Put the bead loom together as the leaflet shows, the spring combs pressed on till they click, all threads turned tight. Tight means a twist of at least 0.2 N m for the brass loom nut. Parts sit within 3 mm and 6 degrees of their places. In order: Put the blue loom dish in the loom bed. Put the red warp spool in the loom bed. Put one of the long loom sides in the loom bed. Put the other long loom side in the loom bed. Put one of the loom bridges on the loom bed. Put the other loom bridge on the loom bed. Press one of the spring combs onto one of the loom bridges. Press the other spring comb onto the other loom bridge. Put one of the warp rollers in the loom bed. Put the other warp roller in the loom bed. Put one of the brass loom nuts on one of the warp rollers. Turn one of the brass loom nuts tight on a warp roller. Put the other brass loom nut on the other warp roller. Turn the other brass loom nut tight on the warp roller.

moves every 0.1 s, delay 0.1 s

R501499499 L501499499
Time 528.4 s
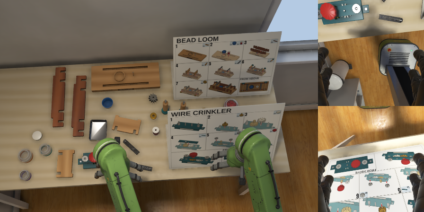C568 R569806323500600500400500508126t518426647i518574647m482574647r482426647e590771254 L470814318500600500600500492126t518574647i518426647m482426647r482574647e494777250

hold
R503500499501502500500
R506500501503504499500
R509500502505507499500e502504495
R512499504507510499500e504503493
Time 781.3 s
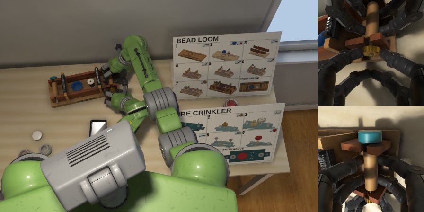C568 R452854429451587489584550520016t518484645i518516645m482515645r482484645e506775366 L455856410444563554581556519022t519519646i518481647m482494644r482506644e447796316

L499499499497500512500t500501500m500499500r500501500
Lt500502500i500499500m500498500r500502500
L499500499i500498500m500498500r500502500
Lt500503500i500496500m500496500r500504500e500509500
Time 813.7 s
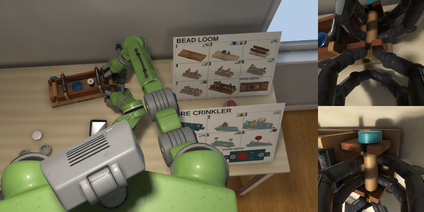C568 R452854429451587489584550520016t518484645i518516646m482516645r482484645e506776366 L456853412459569560591535522007t519511643i518488645m482495642r482505642e442791311

L500502499t500512503i500489502m500478505r500522505
Lt500514504i500487502
Li500488502m500489502r500511502
Lt500502500i500496500
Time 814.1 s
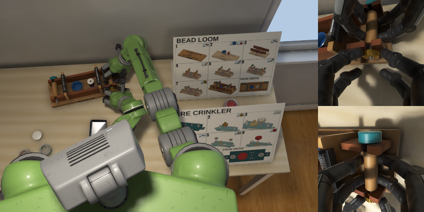C568 R452854429451587489584550520016t518484645i518516646m482515645r482484645e506776366 L456854412459569559591535522031t519524647i518477647m482475646r482525646e442791311

Li500499500m500501500r500500501
Li500501500r500499500
Li500501500r500498500
Li500501500m500501500
Li500501500
Lm500501500r500499500
hold
Lm500501500r500499500
L499499499499500501500
hold
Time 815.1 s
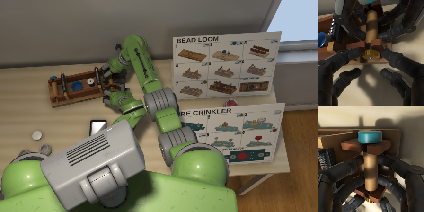C568 R452854429451587489584550520016t518484645i518516646m482515645r482484645e506776366 L456854412459569559591536522031t519523646i518477647m482477646r482524647e442791311

L500499499499500500500
hold
hold
L497506498502500488500
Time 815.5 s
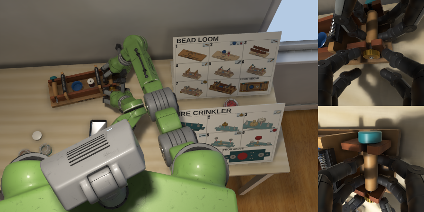C568 R452854429451587489584550520016t518484645i518516646m482515645r482484645e506776366 L456853411458570558591536522031t519523646i518477647m482477646r482523646e442791311

L496511497505500476500
L495512496506500470500
L496507497507500472500t500498500i500503500m500502500r500497500
L498503498505500482500t500496500i500505500m500504500r500495500
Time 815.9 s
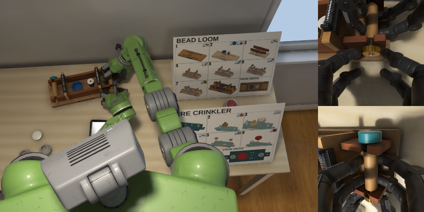C568 R452854429451587489584550520016t518484645i518516646m482516645r482484645e506776366 L455858411481576563597505523030t519523646i518477647m482477646r482523647e435792302

Lt500501500i500505500m500504500
Li500505500m500504500r500495500
L500500499500500500500i500505500m500504500r500495500
Lm500504500
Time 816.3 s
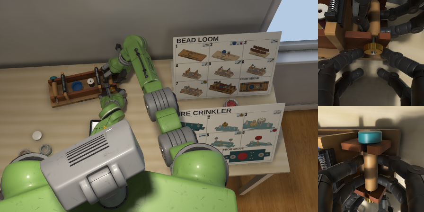C568 R452854429451587489584550520016t518484645i518516646m482515645r482484645e506776366 L455858411490575565597494523025t519524646i518483647m482481646r482517647e433792300

Lt500493498i500510496m500509497r500491497
Lt500480492i500527486m500525487r500475487
Lt500474489i500534480m500531482r500469481
L500498500t500479492i500528485m500519490r500481489
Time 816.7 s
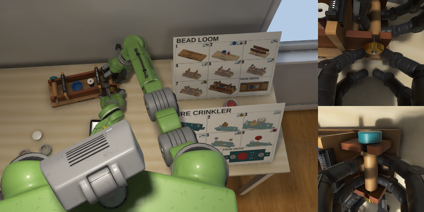C568 R452854429451587489584550520016t518484645i518516646m482515645r482484645e506776366 L455859410490576564597494523010t519517644i518492643m482494642r482505642e433793300

Ri501472486m501472486r501529485 Lt500488495i500520489m500521489r500479488
Ri501472486m501472486r501529485 Lt500487495i500520488m500523488r500477487
Ri501472486m501472486r501529485 Lt500486494i500521487m500523487r500476486
Ri501472486m501472486r501529485 Lt500508504i500492504m500493504r500507504
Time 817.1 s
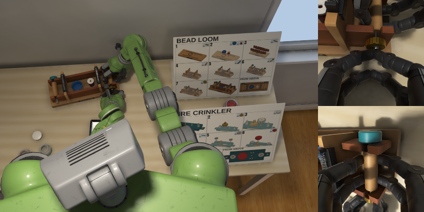C568 R452853430451587489584550520016t518484645i518516646m482515645r482484645e506776367 L455859410490576564597494523000t518509642i518498642m482495642r482505642e433793300

Ri501472486m501472486r501529485 Lt500510504i500489505m500491504r500509504
Ri501472486m501472486r501529485 Lt500512503i500484504m500487503r500514503
Ri501472487m501472486r501528486 Lt500510502i500481504m500487502r500514502
Ri501473487m501472486r501528486 Lt500506501i500482503m500490501
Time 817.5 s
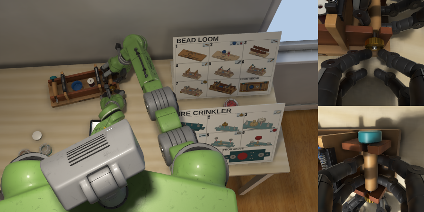C568 R452854429451587489584550520016t518484645i518516646m482516645r482484645e506776366 L455858410490575565597494523018t518521646i518487645m482482646r482518646e433792300

Ri501473487m501471486r501528486 Lt500503501i500486502
Ri501473487m501471486r501528486 Li500495500
Ri501472487m501471486r501528486 Li500499500
Ri501472487m501471486r501528486 Lt500499500i500502500
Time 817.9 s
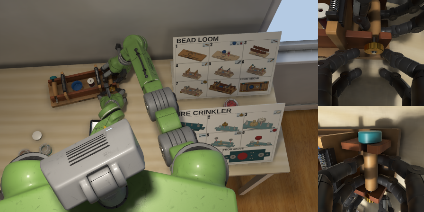C568 R452854429451587489584550521016t518484645i518516646m482516645r482484645e506776366 L455858411490575565597493523031t518524647i518477647m482477647r482522647e433792300

Ri501472486m501471485r501528485
Ri501472486m501471485r501528485
Ri501472486m501471485r501528485
Ri501472487m501471486r501528486 L502498500
Ri501472487m501471486r501528486 L503497501t501499499
Ri501472486m501471485r501528485 L503495502500500499500
Ri501472486m501471485r501528485 L502495501
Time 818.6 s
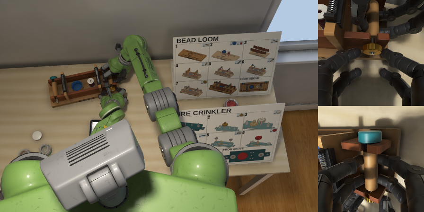C568 R452854429451587489584550520016t518484645i518516646m482516645r482484645e506776366 L456857411490575565597493523030t519523646i518477647m482477647r482522647e434792301

Ri501472486m501471485r501528485
Ri501472486m501471485r501528485 Lt499500500
Ri501472486m501471485r501528485 L500499499
Ri501472486m501471485r501528486
Ri501472486m501471485r501528486
Ri501472486m501471485r501528486 Lt500498501i500503500m500503500r500497500
Ri501472486m501471485r501528486 Lt500496501i500505500m500505500r500495500
Ri501472486m501471485r501528486 Lt500495500i500505500m500505500r500495500
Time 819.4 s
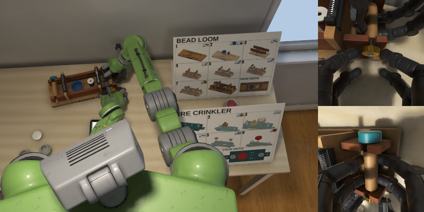C568 R452854429451587489584550520016t518484645i518516646m482516645r482484645e506776366 L456856411490575565597493523027t518521647i518478647m482478647r482521647e434792301

Ri501472486m501471485r501528486 Lt500494500i500501500m500505500r500494500
Ri501472486m501471485r501528486 Lt500493498i500509497m500508497r500492497
Ri501472486m501471485r501528486 Lt500480491i500528487m500526487r500474487
Ri501472486m501471485r501528486 Lt500470483i500543475m500538476r500463476
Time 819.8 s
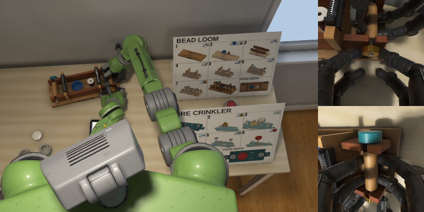C568 R452854429451587489584550520016t518484645i518516646m482516645r482484645e506776366 L456856411490575565597493523022t518518647i518480647m482487645r482512645e434792301

Ri501472486m501471485r501528486 Lm500528482r500472482
Ri501472486m501471485r501528486 Lt500474486i500539478m500523486r500477486
Ri501472486m501471485r501528486 Lt501475487i500537480m500521488r500479487
Ri501472486m501471485r501528486 Lt501476488i500536481r500479488
Ri501472486m501471485r501528486 Lm500520488r500480488
Ri501472486m501471485r501528486 L500499499501500501500t500477489i500535482m500520489r500481489
Ri501472486m501471485r501528486 L500499499500500504500m500519489
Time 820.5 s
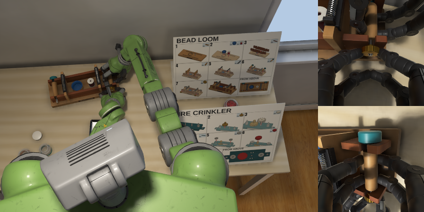C568 R452854429451587489584550520016t518484645i518516646m482516645r482484645e506776366 L456857412490575565597493523020t519517646i518481646m482495641r482505641e434792301

Ri501472486m501471485r501528486 L500499499499500508500
Ri501472486m501471485r501528486 L500499499497500512500
Ri501472486m501471485r501528486 L500499499497500514500t500478489i500534483m500518490
Ri501472486m501471485r501528486 L500499499496499516500
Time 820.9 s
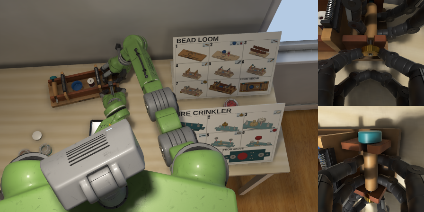C568 R452854429451587489584550520016t518484645i518516646m482516645r482484645e506776366 L456857411479575563597508522020t519516646i518480647m482495641r482505641e436792304

Ri501472486m501471485r501528486 L500499499496499516500
Ri501472486m501471485r501528486 L500499499497500514500t499477489i501536481m500519489
Ri501472486m501471485r501528486 L500499499498500511500i501538479m500521488r500479488
Ri501472486m501471485r501528486 Lt499476488i501539478m500522487r500478487
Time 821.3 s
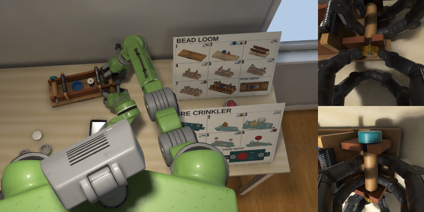C568 R452854429451587489584550520016t518484645i518516646m482516645r482484645e506776366 L455857411465572560594527522020t519516646i518480647m482495641r482505641e440792309

Ri501472486m501471485r501528486
Ri501472486m501471485r501528486
Ri501472486m501471485r501528486
Ri501472486m501471485r501528486 Lt499482492i501531485m500517491r500483491
R501497498i501472486m501471485r501528486 Lt500494498i500511497m500506498r500494498
R501495498t500516493i501478490m501478490r501522490 Lt500501500i500499500m500499500r500501500
Rt500506498i500492497m500492497r500508497 Lt500501500i500499500
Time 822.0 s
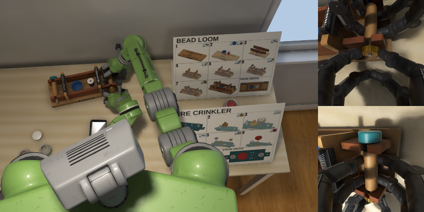C568 R452854429451587489584550520016t518484645i518516646m482516646r482484645e506776366 L455857411464572559593528522022t519517646i518479647m482494642r482505642e440792309

Rt500499500i500501500m500500499r500499500 Lt500501500i500498500m500499500r500501500
Rt500499500i500501500m500501500r500499500 Lt500501500i500498500m500498500r500502500
Rt500498500i500501500m500501500r500498500 Lt500505500i500495500m500493501r500507501
Rt500498500i500501500m500501500r500498500 Lt499506500i500496499m500489502r500512502
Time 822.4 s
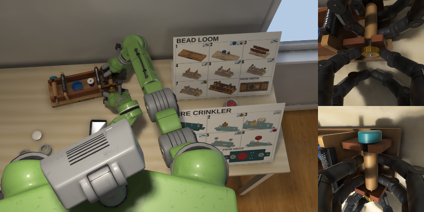C568 R452853429451587489584550520020t518482646i518518646m482519646r482482646e506777366 L455856411463572559593529522027t519520646i518477647m482491642r482508642e440792309

Rt500495500i500506500m500505500r500495500 Lt499504500i500500499m500488503r500512503
Ri500507500m500506500r500495500 Lt499500501m500491503r500510503
Rt500496500i500505500r500495500 Lt500499500m500494502
Rt500498501r500497501
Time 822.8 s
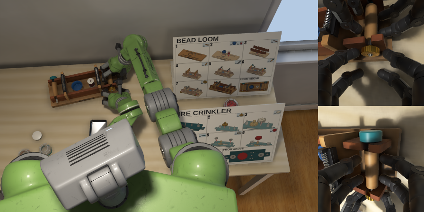C568 R452853429451587489584550520031t518477646i518524646m482523646r482478646e506776366 L455857411463572559593529522033t518524647i518475646m482479646r482521646e440792309

Rt500498501 Lr500502501
hold
Lr500501500
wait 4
R500499498
hold
hold
hold
R507488498500500499500 L504490492502501499500
R515477498501498497500r500499500 L505481485504503496500t500501500i500499500m500498500r500501500
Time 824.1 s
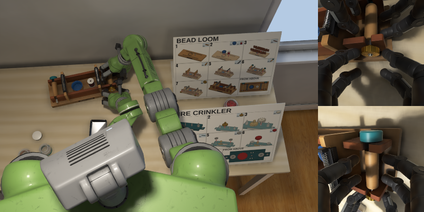C568 R452853429451587489584550520034t518475647i518525646m482525646r482475647e506777365 L455856411464572559593529522032t518524646i518476646m482477646r482524647e440792308

R523471494503492489500 L497479483510505488500e477502462
R528472489505486481500e498492498 L485479486514505480500e470504452
R530477487506481475500e495496497 L470473489509499474500e475502455
R530484487506478473500e487493492 L462464494501492471500e488500470
